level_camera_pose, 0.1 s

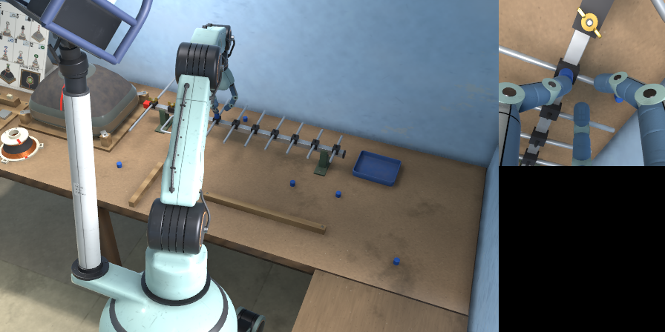R -92 1077 1452, -1 100 0, 46 1 89, 27, tips 0 -20 144, 19 11 147, -19 11 146. Base. Camera 1915, 0 68 74, 100 0 0
R477769613499600500546501589027t500500500i500500500m500500500 B500500500

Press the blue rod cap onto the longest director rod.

R477772613499600501546500589029t500497503i501500500m499501500
